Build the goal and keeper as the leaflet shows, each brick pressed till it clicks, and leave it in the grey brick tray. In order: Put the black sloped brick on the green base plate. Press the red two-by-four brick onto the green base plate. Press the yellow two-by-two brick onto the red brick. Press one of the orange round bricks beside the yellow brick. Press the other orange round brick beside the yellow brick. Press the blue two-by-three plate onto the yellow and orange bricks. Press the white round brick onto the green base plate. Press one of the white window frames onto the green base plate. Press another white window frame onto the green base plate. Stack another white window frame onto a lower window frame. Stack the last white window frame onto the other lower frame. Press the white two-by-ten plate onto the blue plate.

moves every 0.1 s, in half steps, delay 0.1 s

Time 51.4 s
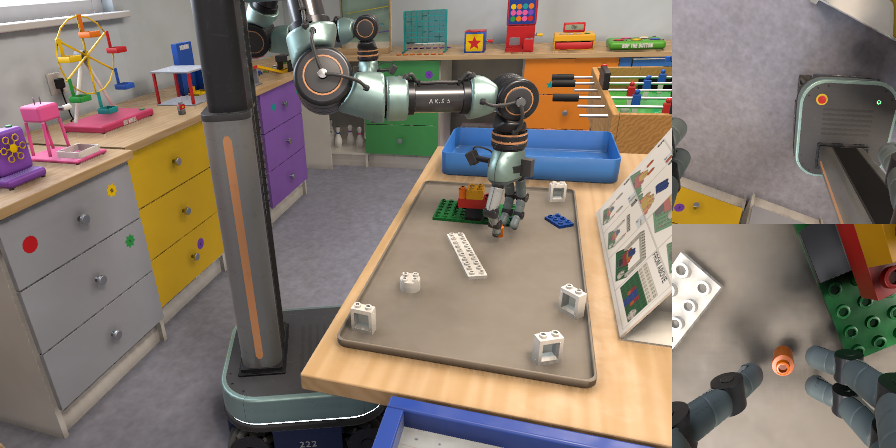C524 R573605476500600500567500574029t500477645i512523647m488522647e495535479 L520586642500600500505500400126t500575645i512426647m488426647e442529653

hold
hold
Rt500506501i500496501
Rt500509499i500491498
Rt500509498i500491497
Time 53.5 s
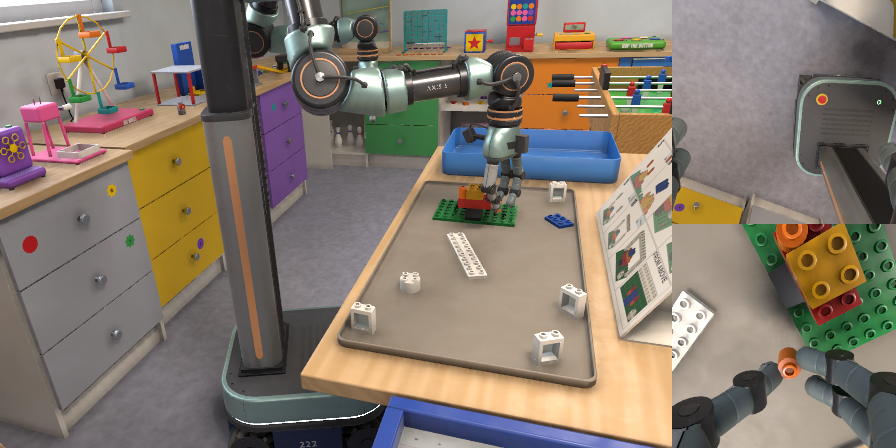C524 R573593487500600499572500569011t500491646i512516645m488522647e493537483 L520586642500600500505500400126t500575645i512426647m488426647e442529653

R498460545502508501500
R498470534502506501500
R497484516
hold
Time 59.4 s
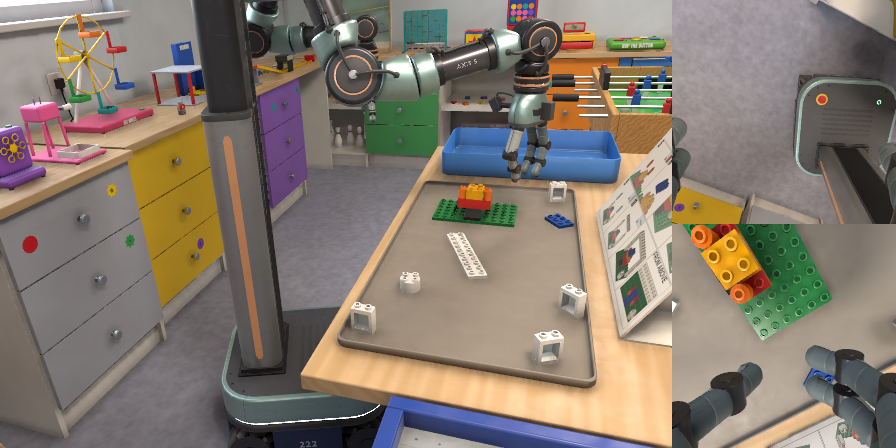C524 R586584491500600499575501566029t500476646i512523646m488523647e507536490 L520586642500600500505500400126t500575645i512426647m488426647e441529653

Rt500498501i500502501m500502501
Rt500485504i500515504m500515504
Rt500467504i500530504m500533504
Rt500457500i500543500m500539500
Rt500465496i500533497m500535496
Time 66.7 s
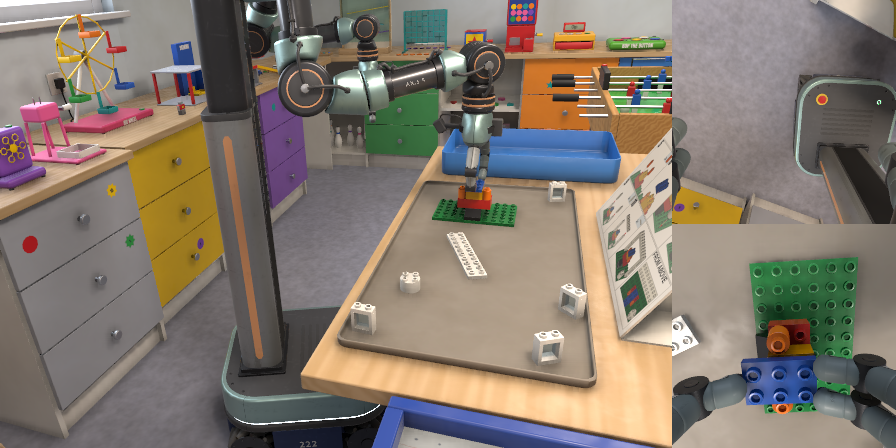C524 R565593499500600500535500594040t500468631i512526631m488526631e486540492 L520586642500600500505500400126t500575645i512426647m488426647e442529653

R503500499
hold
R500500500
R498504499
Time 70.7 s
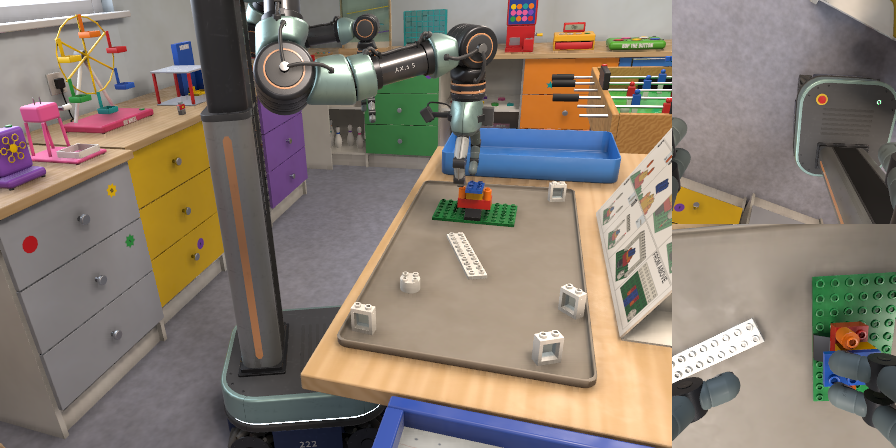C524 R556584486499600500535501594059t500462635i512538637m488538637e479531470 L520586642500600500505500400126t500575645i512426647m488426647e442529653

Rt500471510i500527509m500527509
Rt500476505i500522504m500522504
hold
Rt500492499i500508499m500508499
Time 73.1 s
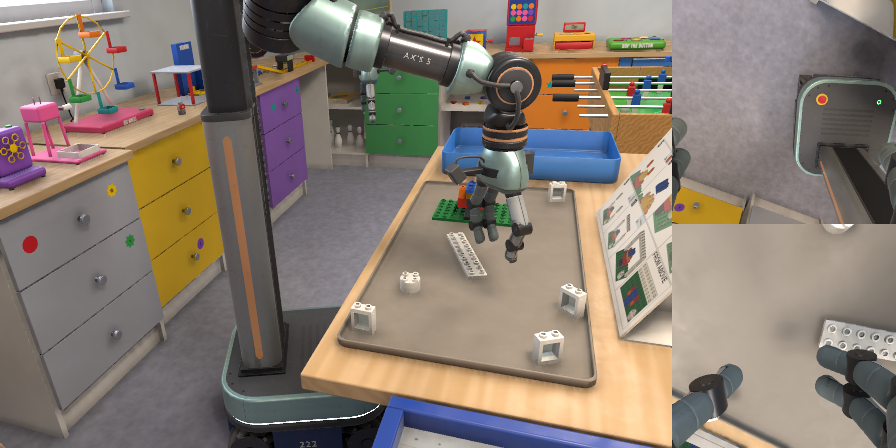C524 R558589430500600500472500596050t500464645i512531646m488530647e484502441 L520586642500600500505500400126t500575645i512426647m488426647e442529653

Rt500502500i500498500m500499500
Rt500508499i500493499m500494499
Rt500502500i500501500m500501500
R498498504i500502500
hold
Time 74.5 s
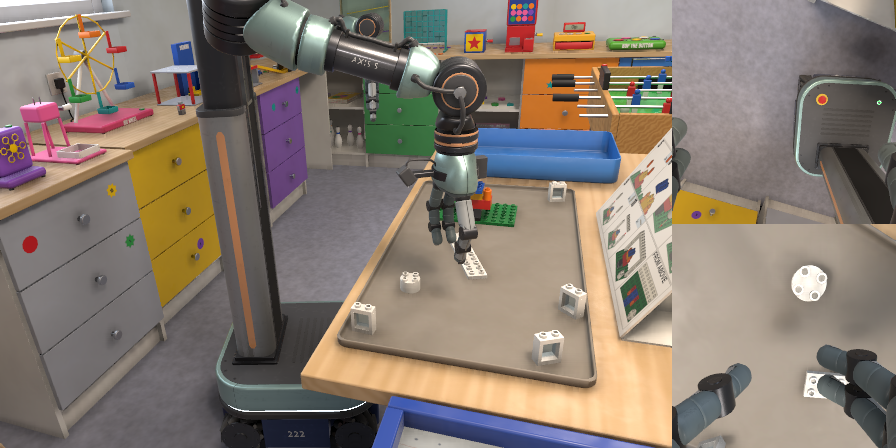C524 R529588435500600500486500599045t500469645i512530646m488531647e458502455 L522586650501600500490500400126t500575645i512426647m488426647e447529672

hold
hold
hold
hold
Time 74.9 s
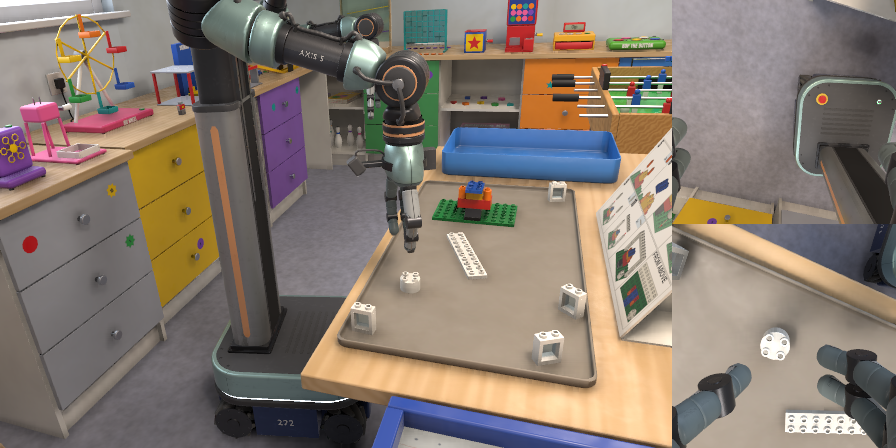C524 R526589435500600500488500599045t500469645i512530646m488531647e454503458 L524586649500600500488500401126t500575645i512426647m488426647e448530674

hold
hold
hold
hold
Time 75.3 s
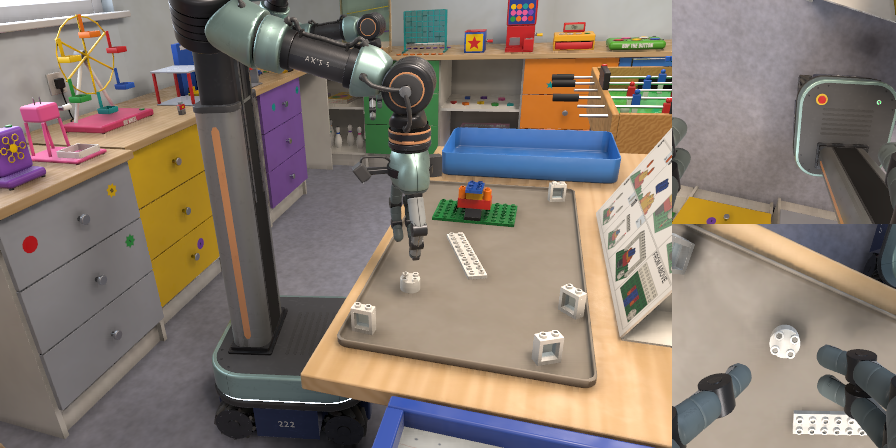C524 R525588435500600500488500599045t500469645i512530646m488531647e454502458 L524586650500600500488500401126t500575645i512426647m488426647e448529675

hold
hold
R499502502500502500500
R498514504500516500500
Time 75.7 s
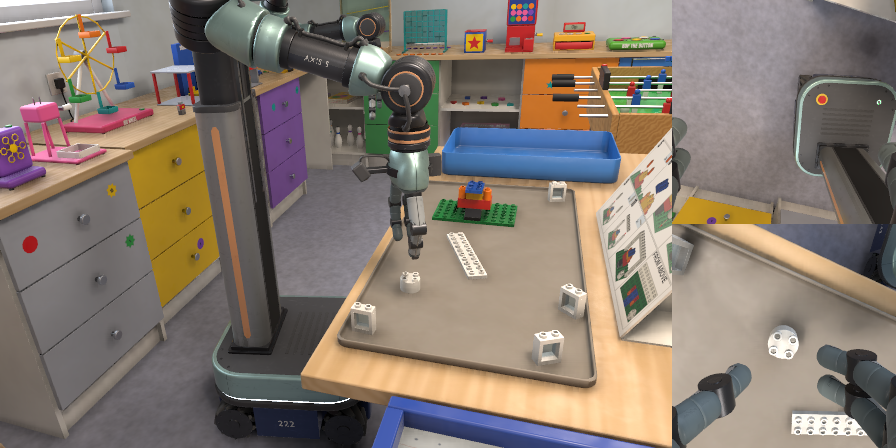C524 R525589435500600500488500599045t500469645i512530646m488531647e454503458 L524586650500600500488500401126t500575645i512426647m488426647e448529674

R499532502500532500500
R500544500500542500500
R501550498500542500500
R500544500498528499500
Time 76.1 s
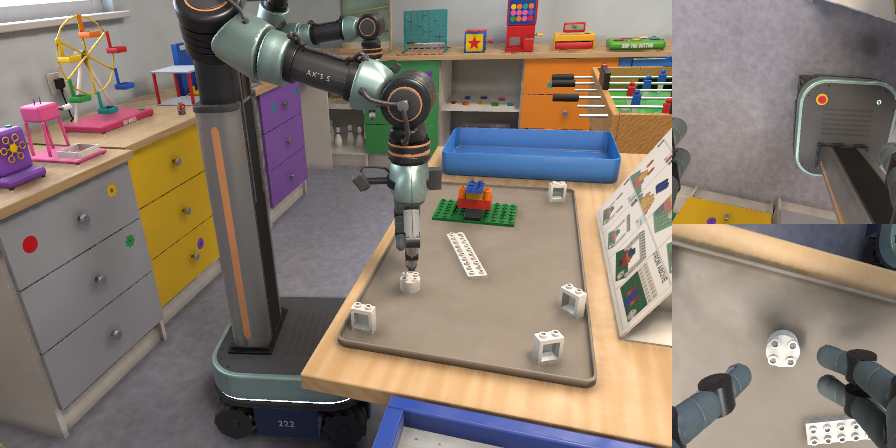C524 R526596435500600501512499599045t500469645i512530646m488531647e457511464 L524586650500600500488500401126t500575645i512426647m488426647e448529674

R499536502
R499526502
R499522502
R497512501
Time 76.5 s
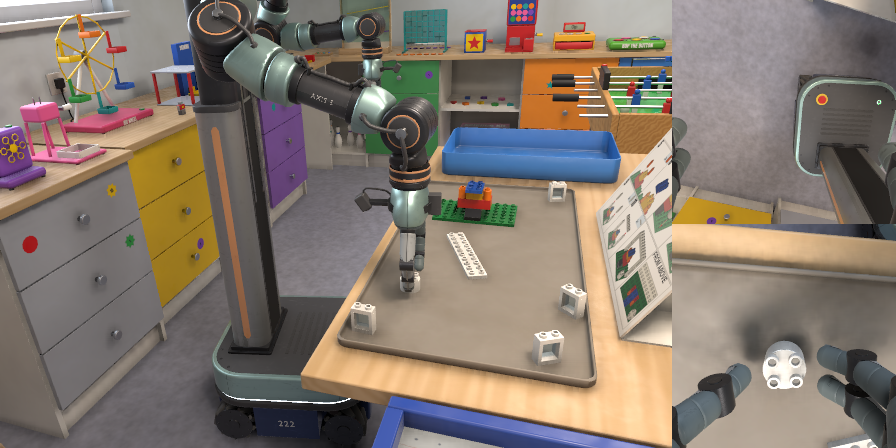C524 R526604435500600500520500598045t500469645i512530646m488531647e460516467 L524586650500600500488500401126t500575645i512426647m488426647e448529674

hold
R500496500
hold
hold
hold
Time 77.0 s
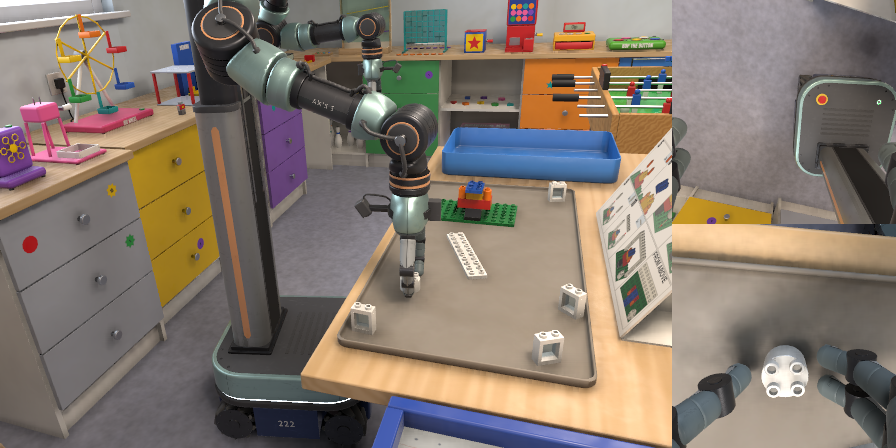C524 R526605435500600500520500598045t500469645i512530646m488531647e460516468 L524586650500600500488500401126t500575645i512426647m488426647e448529674

Rt500504500i500496500m500495500
hold
Rt500504500i500495500m500495500
Rt500504500i500496500m500495500
Rt500504500i500496500m500495500
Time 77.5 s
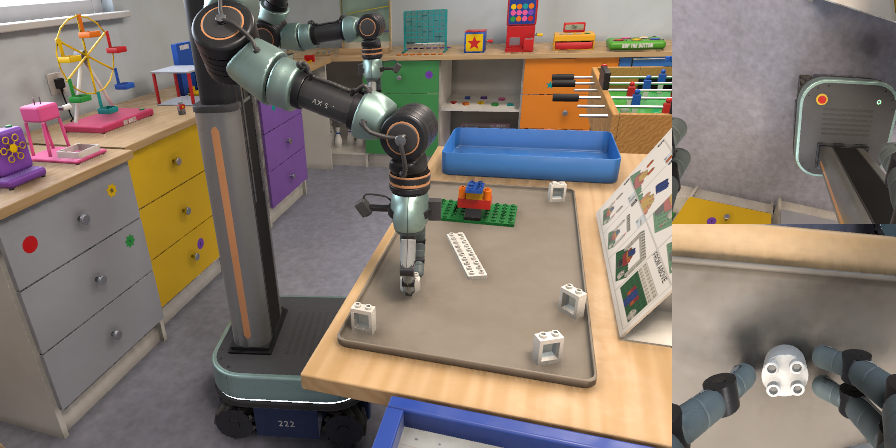C524 R526605435500600500520500598036t500473645i512526646m488526647e460516468 L524586650500600500488500401126t500575645i512426647m488426647e448529674

Rt500504500i500496500m500495500
Rt500504500i500496500m500495500
Rt500504500i500496500m500495500
Rt500499500i500496500m500498500
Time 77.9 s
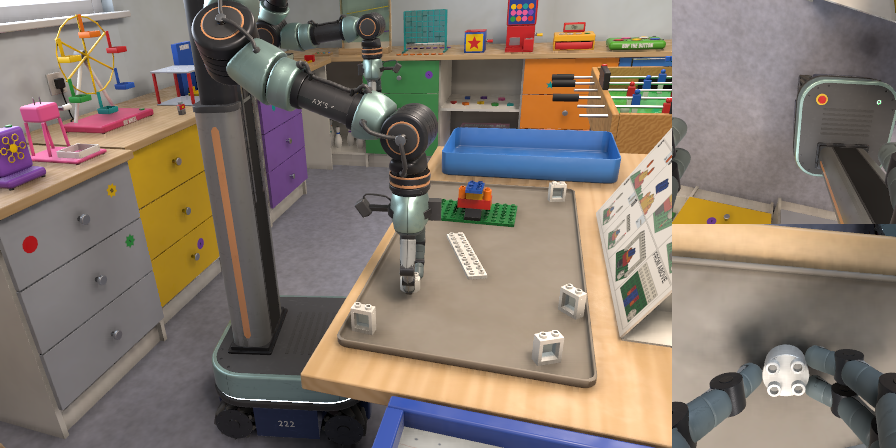C524 R526605435500600500520500598026t500477645i512521646m488520647e460516468 L524586650500600500488500401126t500575645i512426647m488426647e448529674

Rt500501500i500499500
Rt500510497i500494498m500492497
Rt500519493i500488496m500486495
hold
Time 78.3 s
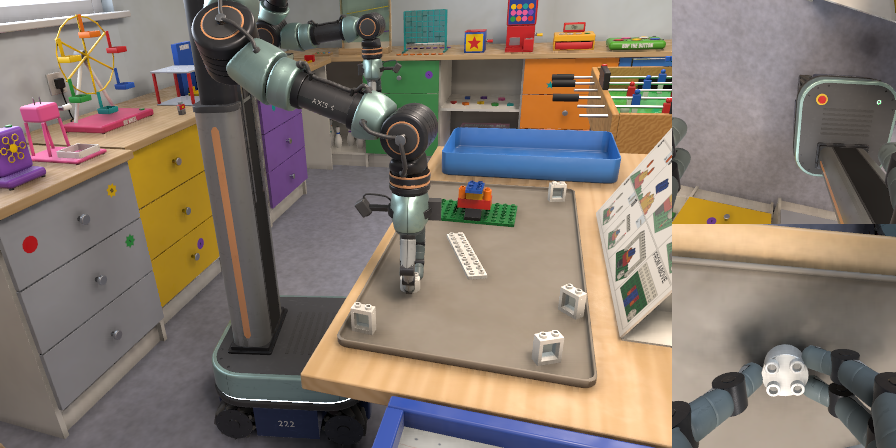C524 R526605435500600500520500598024t500479645i512520646m488519646e460516468 L524586650500600500488500401126t500575645i512426647m488426647e448529674

Ri500487496m500486496
R507488509t500517494m500485495
R519472521500502500500
R540460543t500518493i500486495
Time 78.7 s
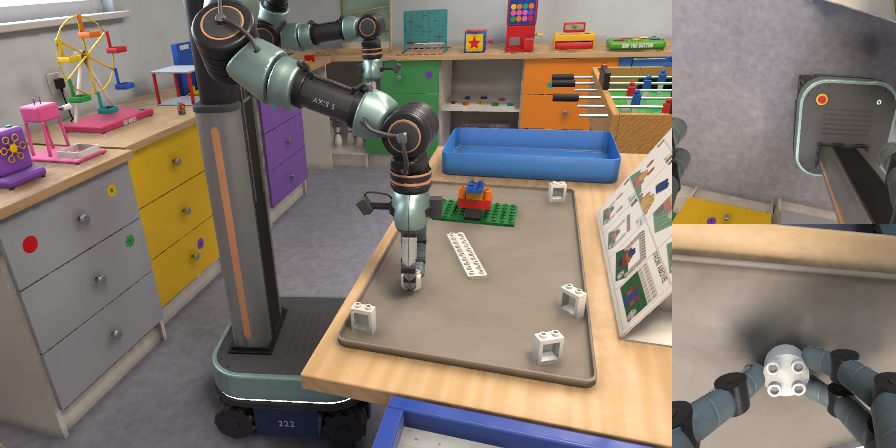C524 R527603436500600500520500598023t500480645i512520646m488519647e460516467 L524586650500600500488500401126t500575645i512426647m488426647e448529674

R562460568500504500500m500485494
R579464584500506500500i500485495m500484494
R587466592500506500500t500519492
R589464595500508500500
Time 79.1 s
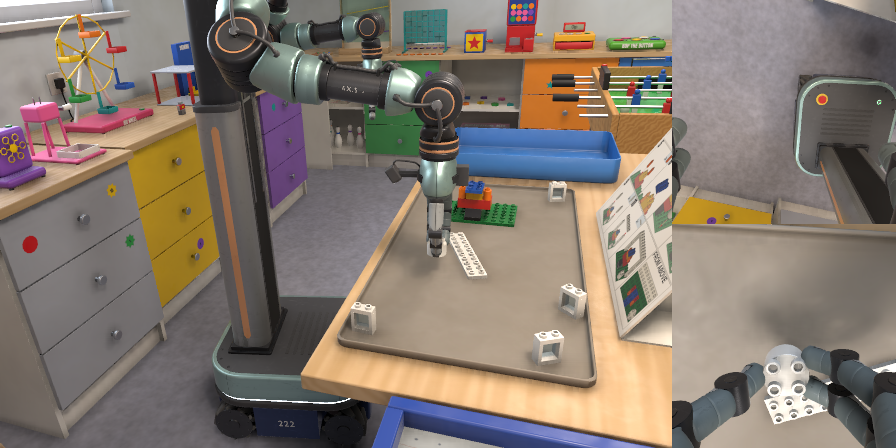C524 R543595452500600500524500597023t500480645i512520646m488519646e468523474 L524586650500600500488500401126t500575645i512426647m488426647e448529674

R591464596500508500500t500520492m500483494
R591464596500508500500i500484494
R589466595500508500500t500521491
R588470595500508500500
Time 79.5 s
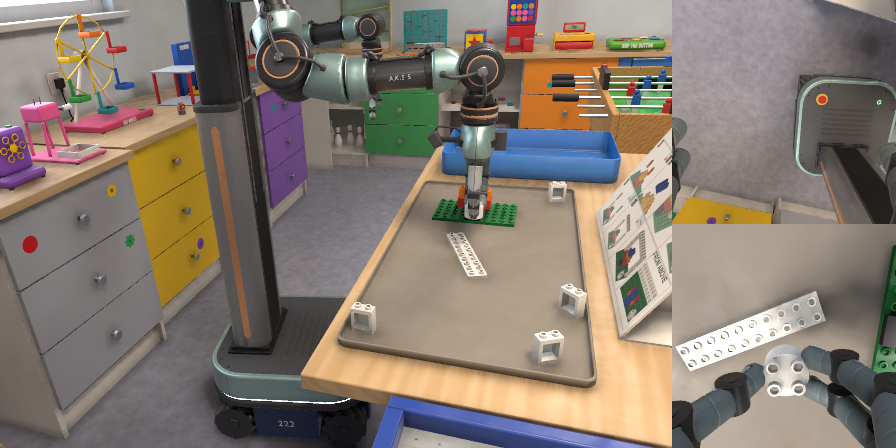C524 R565587475500600500530500595022t500480645i512520646m488519646e485531490 L524586650500600500488500401126t500575645i512426647m488426647e448529674

R589480595500508500500t500522491i500483494m500482493
R577508584500506500500t500522490
R550550556500504500500i500482493m500481493
R526572531501504498500t500523490
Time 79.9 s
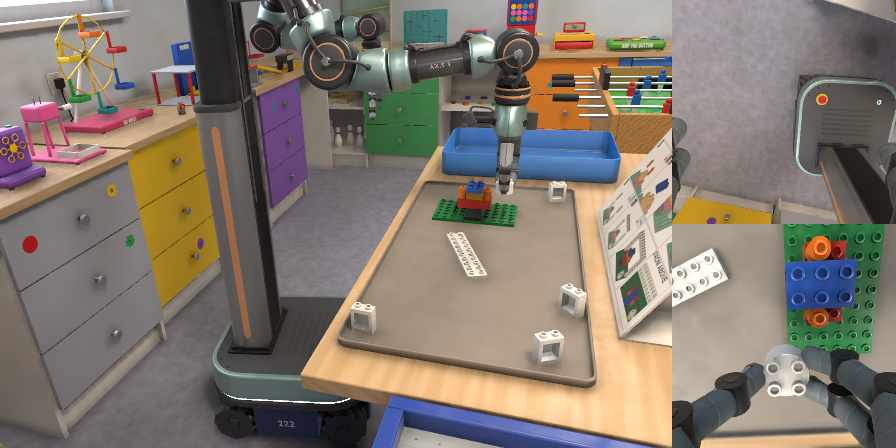C524 R578590489499600500534501594022t500480645i512520646m488519646e501531505 L524586650500600500488500401126t500575645i512426647m488426647e448529674

R509566510501502498500
R500542500
R498518499
hold
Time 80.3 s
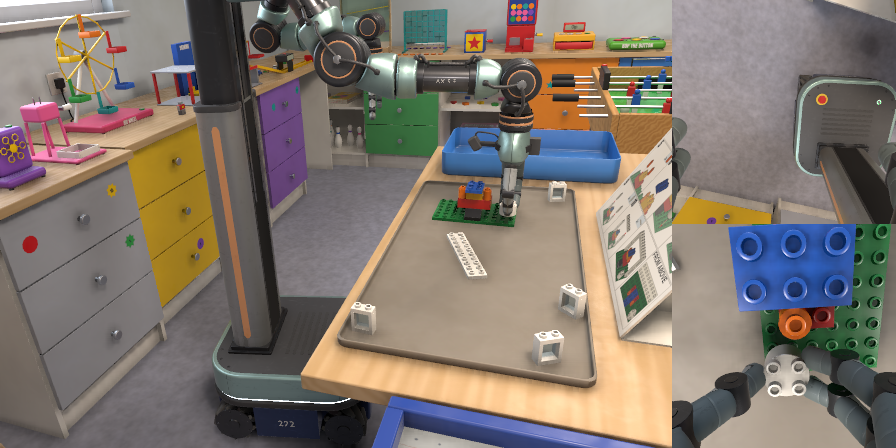C524 R580600491500600500535500594022t500480645i512520646m488519646e503530508 L524586650500600500488500401126t500575645i512426647m488426647e448529675

hold
hold
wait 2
R497498497
hold
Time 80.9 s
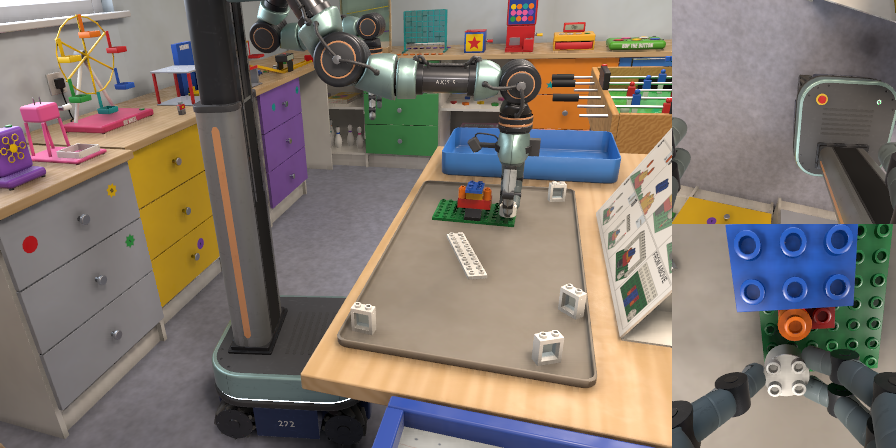C524 R580600490500600500535500594022t500480645i512520646m488519646e503530508 L524586650500600500488500401126t500575645i512426647m488426647e448529675

hold
hold
R496504500503498499500
R496508500503496497500
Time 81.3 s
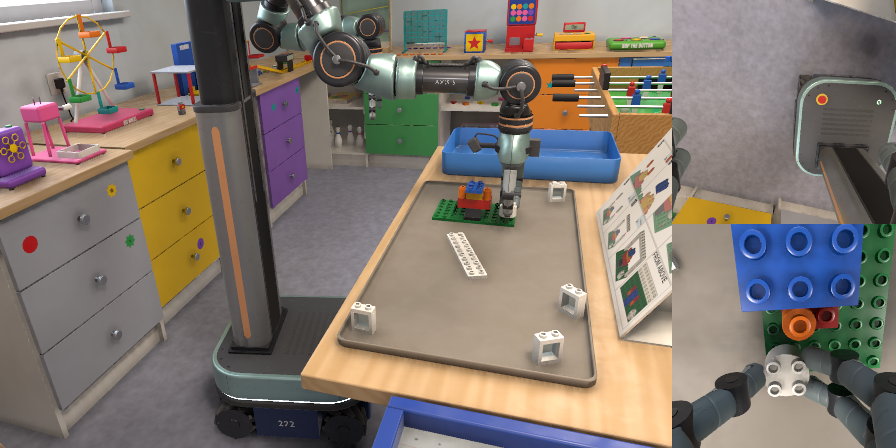C524 R579601490500600501534499594022t500480645i512520646m488519646e503530507 L524586650500600500488500401126t500575645i512426647m488426647e448529675

R496508500
R497506501
R498504499
R501500498
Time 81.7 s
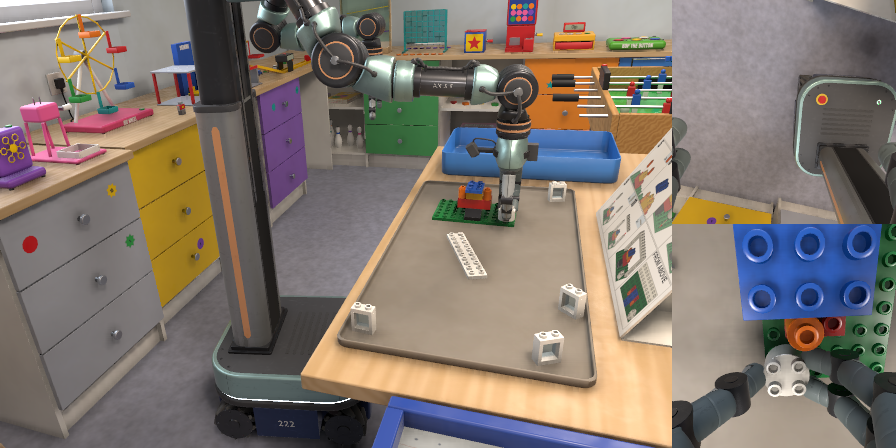C524 R579603490501600502533498594022t500480645i512520646m488519646e502530507 L524586650500600500488500401126t500575645i512426647m488426647e448529675

R502498501
R499498502
R497500503
R495500502
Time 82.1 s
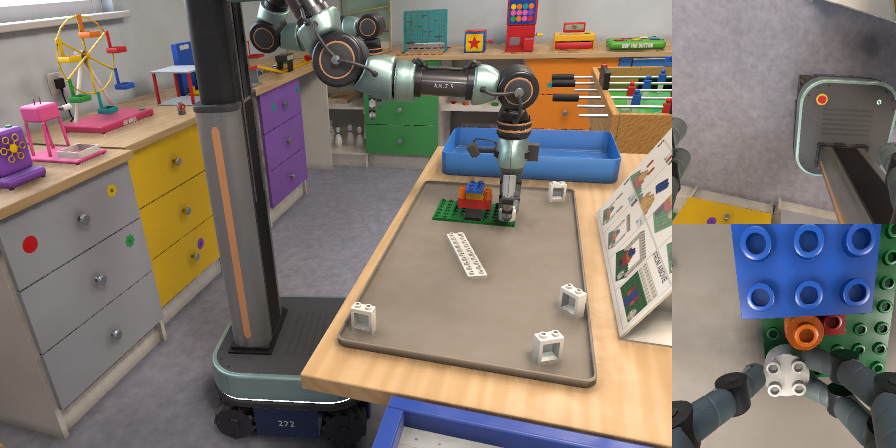C524 R579603490501600502533498594022t500480645i512520646m488519646e502530507 L524586650500600500488500401126t500575645i512426647m488426647e448529675

R494500499
hold
R497500497
hold
R499500497
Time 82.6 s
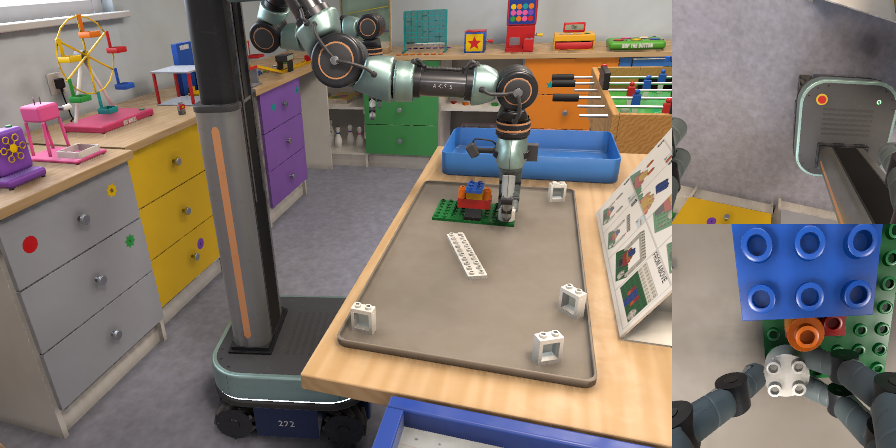C524 R579603490501600502533498594022t500480645i512520646m488519646e502531507 L524586650500600500488500401126t500575645i512426647m488426647e448529675

R501500498
R500500500
R498502499
R497510501
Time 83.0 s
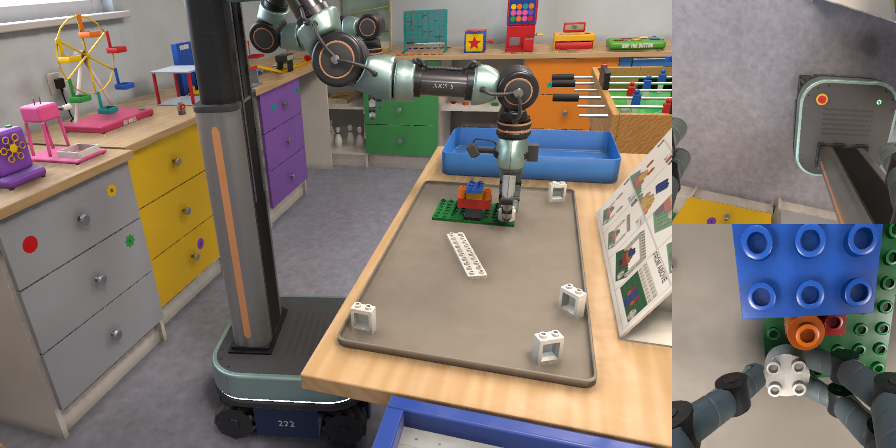C524 R579603490501600502533498594022t500480645i512520646m488519646e502530507 L524586650500600500488500401126t500575645i512426647m488426647e448529675

R497518501
R497524501
R498524499
hold
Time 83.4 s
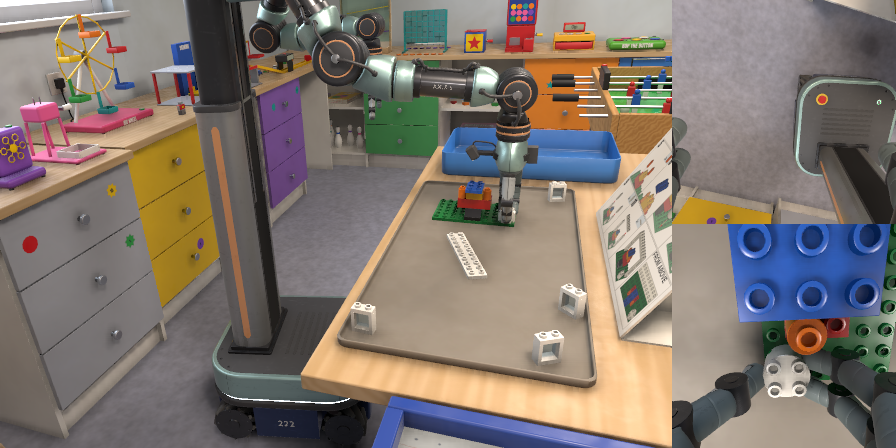C524 R579604490502600501533498594022t500480644i512520646m488518646e503530507 L523586650500600500488500401126t500575645i512426647m488426647e448529674

hold
hold
R497512501t500511496i500491498m500490497
R497502501t500499500i500499500m500499500
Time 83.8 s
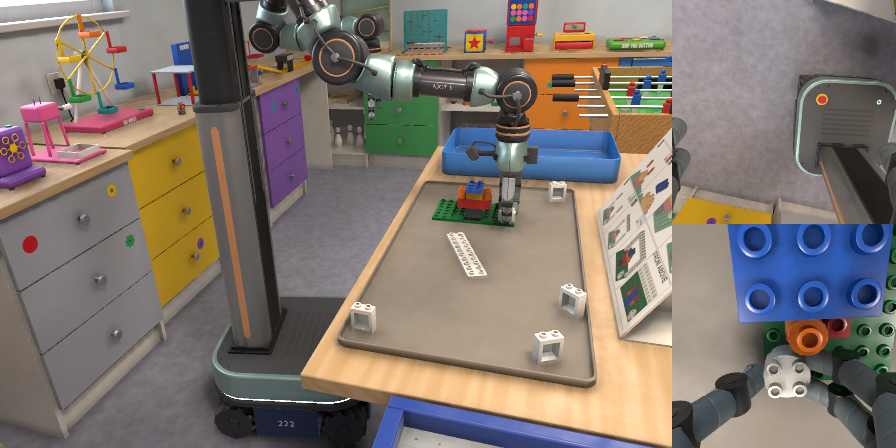C524 R579604490502600501533498594022t500480644i512520645m488519646e503530507 L523586650500600500488500401126t500575645i512426647m488426647e448529674

R497500501t500499500i500501500m500501500
R497498501t500498500i500503500m500503500
R497492501t500497500i500503500m500504500
R497486501t500492500i500508500m500510500
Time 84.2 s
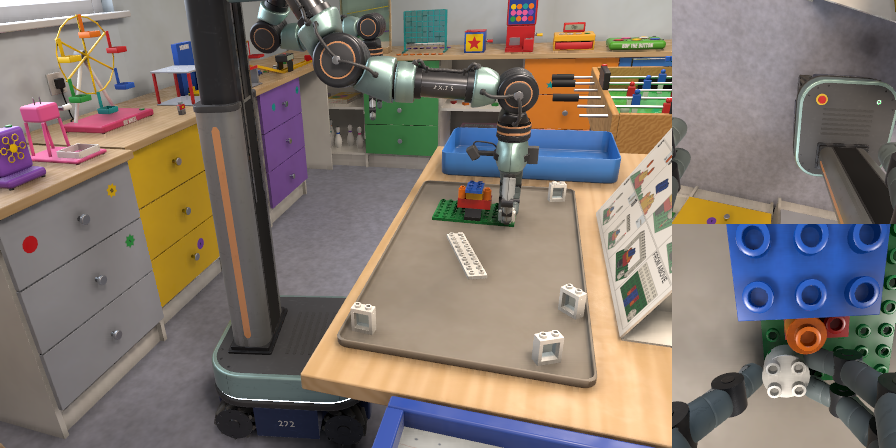C524 R579604490501600502533498594028t500477645i512522646m488521647e502531507 L524586650500600500488500401126t500575645i512426647m488426647e448529675

R498482499t500491501m500510500
R498478499t500494501i500506501m500507500
R498474499
R498468499t500499500
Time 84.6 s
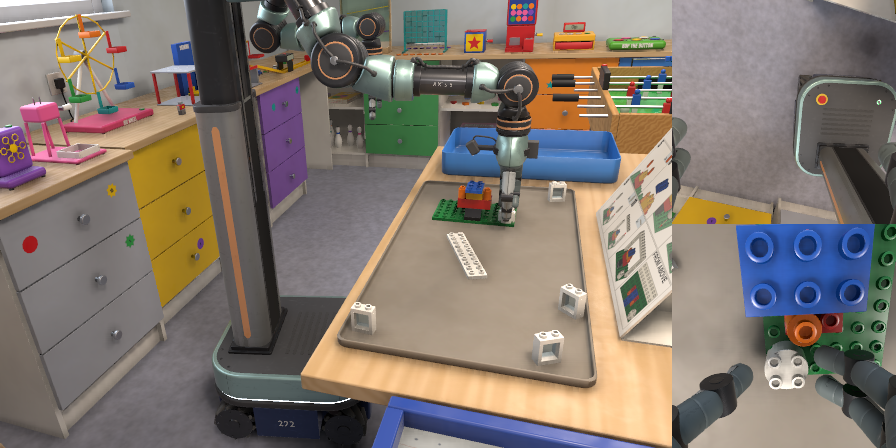C524 R579600490501600502533498594044t500469646i512530646m488531647e502531507 L524586650500600500488500401126t500575645i512426647m488426647e448529675

R496448498
R489428491
R464428463
R438446432502502501500
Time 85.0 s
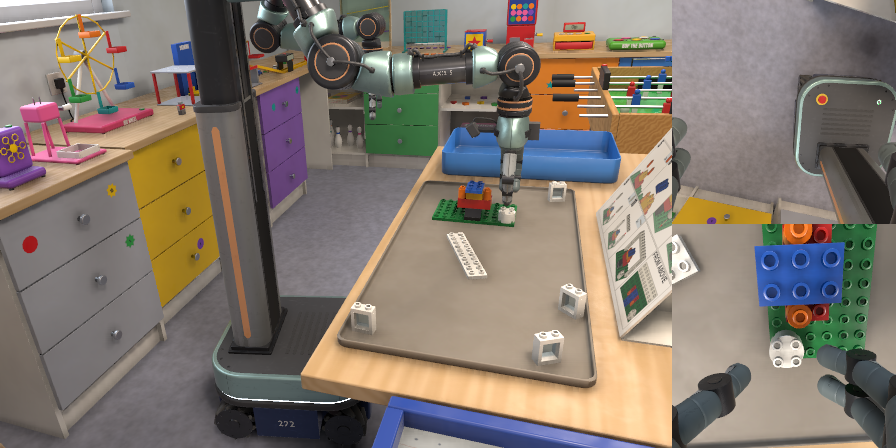C524 R578588489501600502533498594046t500468645i512531647m488531647e497531502 L524586650500600500488500401126t500575645i512426647m488426647e448529675

R422476414
R414496406499502502500
R411506403
R412506405500502500500
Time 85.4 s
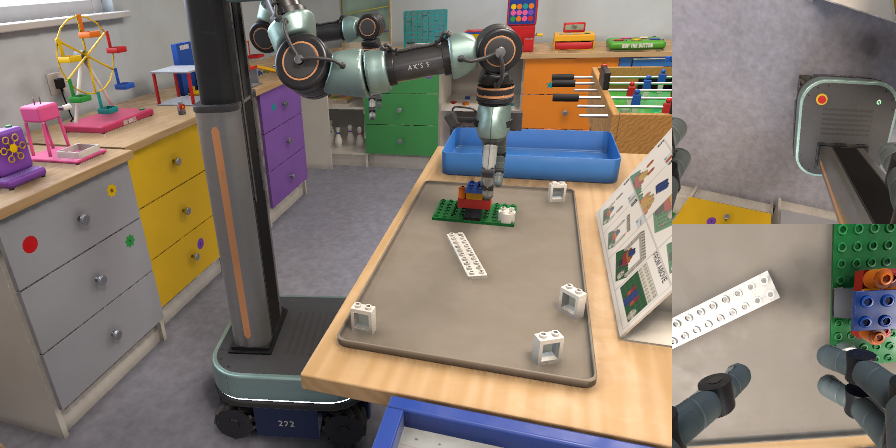C524 R561584471501600501534499594046t500468645i512531647m488531647e481528484 L524586650500600500488500401126t500575645i512426647m488426647e448529675

R412506405500504500500
R413506408
R411508403
R412508405500502500500
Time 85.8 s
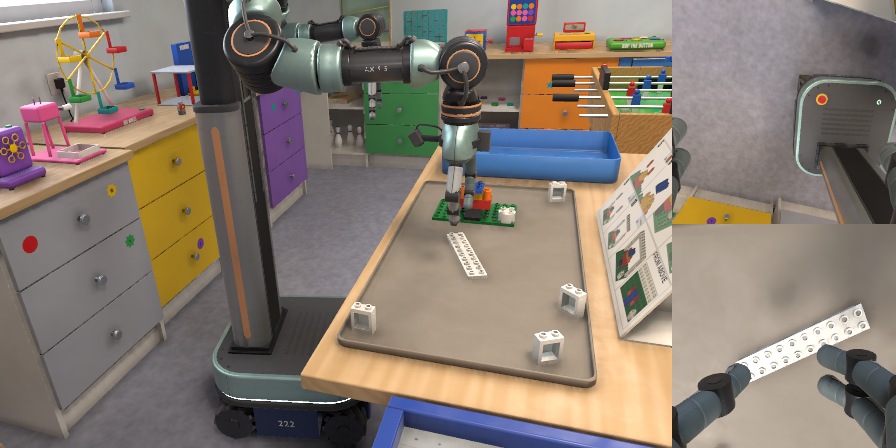C524 R543586450501600501536499593046t500468645i512531647m488531647e465516467 L524586650500600500488500401126t500575645i512426647m488426647e448529675

R414506406498504499500
R415506409
R413506408499502502500
R413506408499502502500
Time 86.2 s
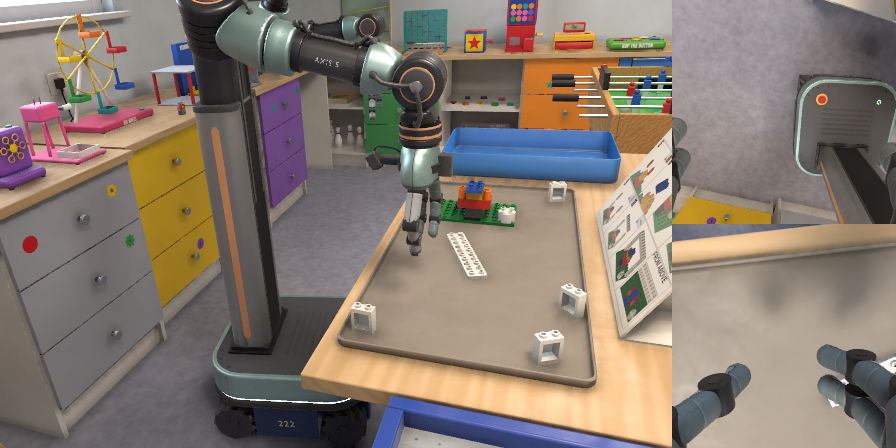C524 R525588430501600501538499593046t500468645i512531647m488531647e455500457 L524586650500600500488500401126t500575645i512426647m488426647e448529675

R422504414
R430504424
R443504440498502499500
R460502461
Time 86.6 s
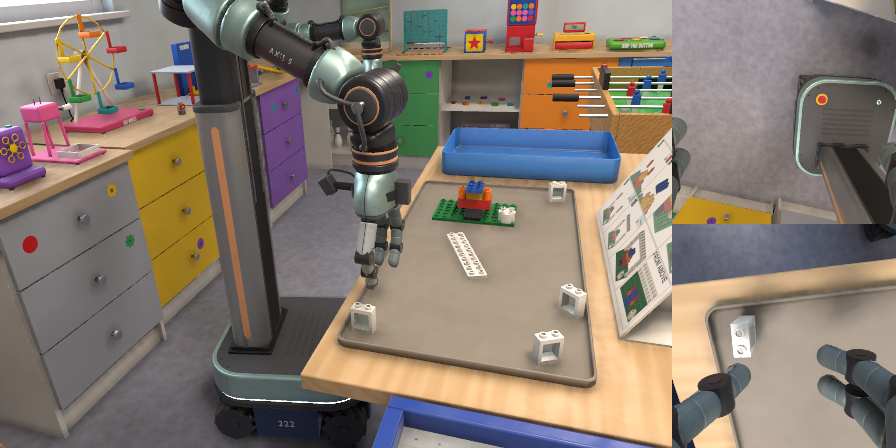C524 R508590411501600501539499592046t500468645i512531647m488531647e453493454 L524586650500600500488500401126t500575645i512426647m488426647e448529675

R478498480
R492498494
hold
hold
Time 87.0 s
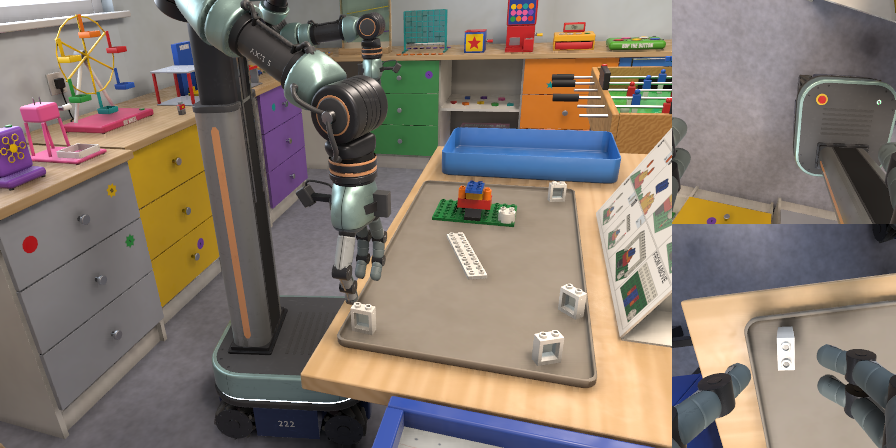C524 R505590408501600500539500592046t500468645i512531647m488531647e453492453 L524586650500600500488500401126t500575645i512426647m488426647e448529674

hold
hold
R500498504
R499498506
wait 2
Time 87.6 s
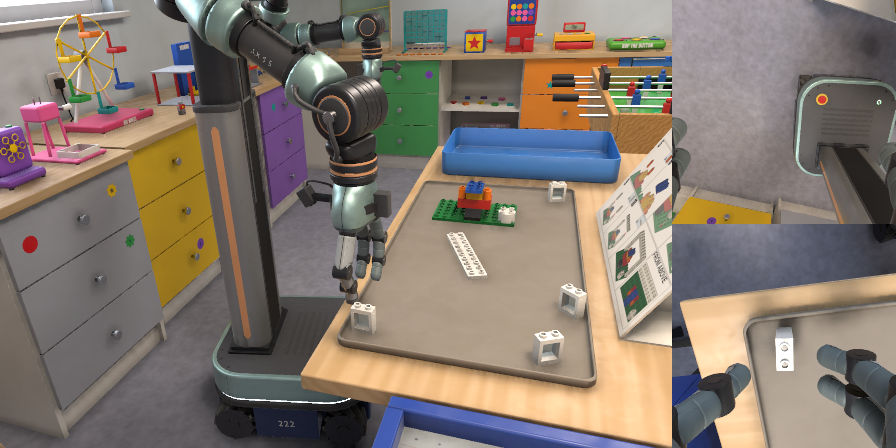C524 R505590409500600500539500592046t500468645i512531647m488531647e452492453 L524586650500600500488500401126t500575645i512426647m488426647e448529674

hold
R502508501t500505500i500495500m500495500
R502518501
R502524501500502500500t500505500i500494500m500495500
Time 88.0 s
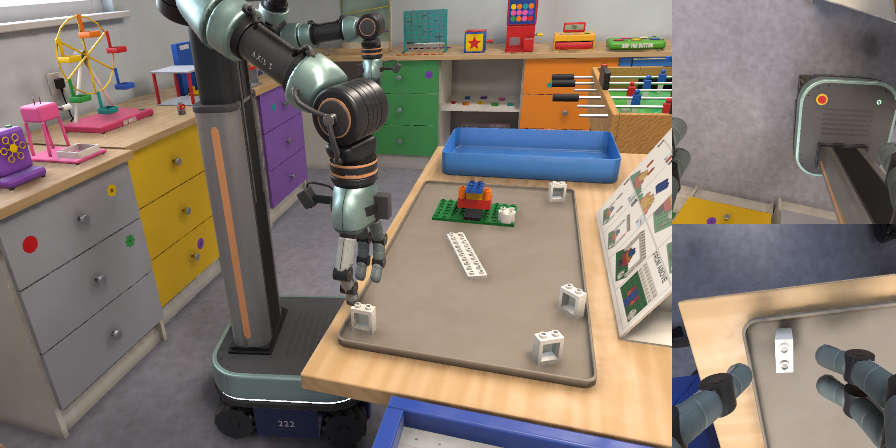C524 R506592409501600500539500592039t500472645i512527647m488528647e453495455 L524586650500600500488500401126t500575645i512426647m488426647e448529674

R502526501499504502500t500505500i500495500m500495500
R502530501499504502500t500503499i500497499m500497499
R501532503t500510497i500492498m500492498
R501520503t500503499i500497499m500498499
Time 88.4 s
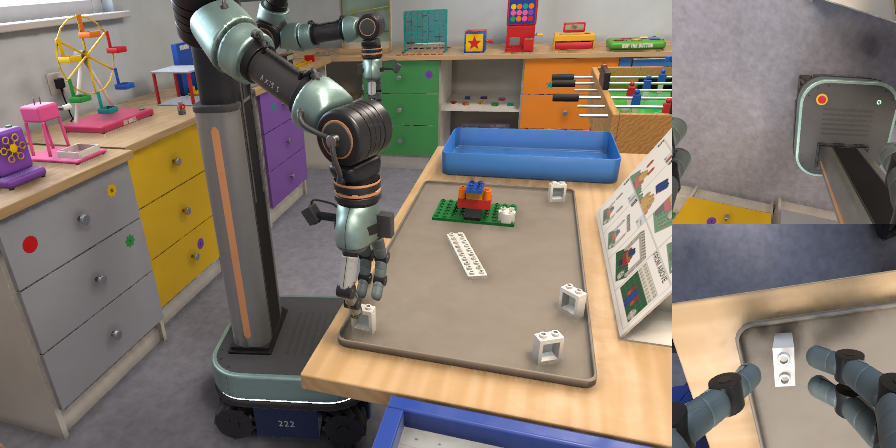C524 R506599408500600500541500591027t500478644i512522646m488522646e457503458 L524586650500600500488500401126t500575645i512426647m488426647e448529674

Rt500506499i500495499m500495499
Rt500496502i500503501m500502501
hold
hold
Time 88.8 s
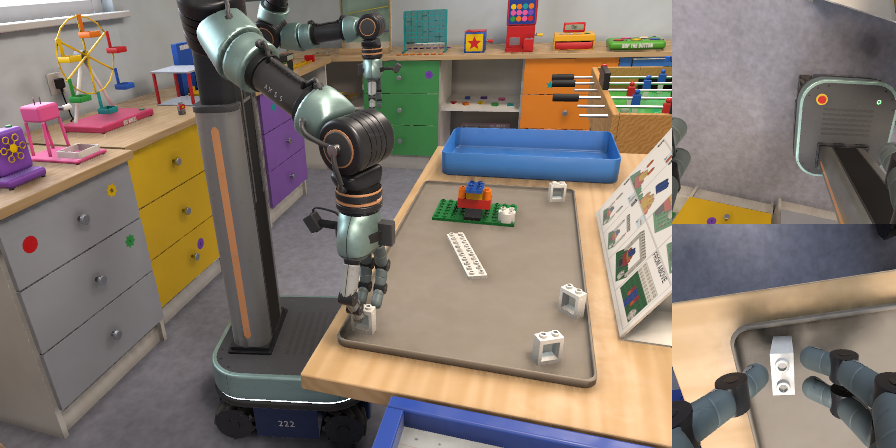C524 R506600408500600500541500591026t500478645i512521646m488521646e457504459 L524586650500600500488500401126t500575645i512426647m488426647e448529674

hold
Rt500505500i500496500m500496500
hold
Rt500505500i500495500m500496500
Rt500505500i500495500m500496500
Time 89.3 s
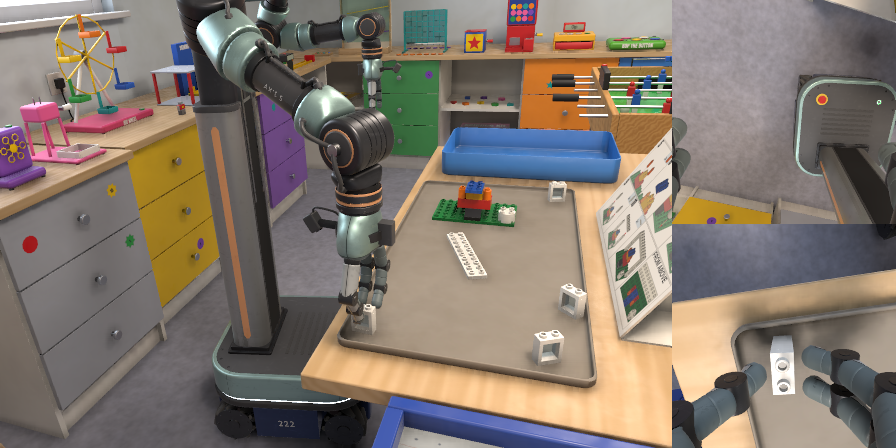C524 R506600408500600500541500591021t500481645i512519646m488519646e457504459 L524586650500600500488500401126t500575645i512426647m488426647e448529674

Rt500505500i500495500m500496500
Rt500505500i500495500m500496500
Rt500501500i500495500m500496500
Rt500505498i500497499m500498499
